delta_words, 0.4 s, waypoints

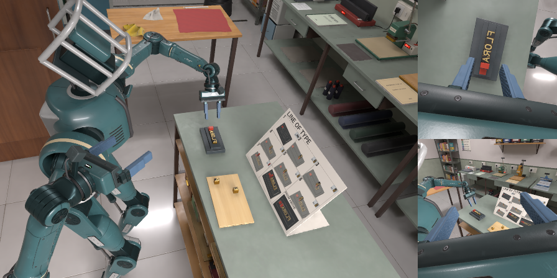R -138 559 508, 57 7 82, 81 -22 -55, 110. L 105 956 1108, 11 90 -42, -98 1 -22, 45. Base. Camera 1083, 7 71 71, 100 -9 0

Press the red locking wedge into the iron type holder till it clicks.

R right 0 L up 47 tipaway 0 B500500500
